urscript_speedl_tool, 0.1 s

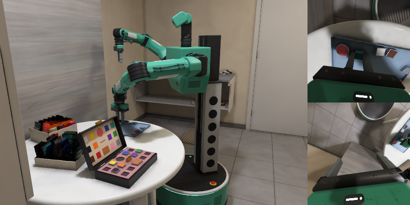R -264 152 1895, 0 100 0, 24 0 -97, 110. L -229 516 1509, -1 100 0, 90 1 -43, 25. Base. Camera 1258, 0 25 97, 100 1 0

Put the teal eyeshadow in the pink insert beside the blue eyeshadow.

speedl(in_tool([0.000, 0.000, 0.000, 0.00, 0.00, 0.00]), a=5) # right
rq_move(0) # right
speedl(in_tool([-0.001, -0.001, -0.021, 0.00, 0.00, 0.00]), a=5) # left
rq_move(208) # left
set_base([0.000, 0.000, 0.00])
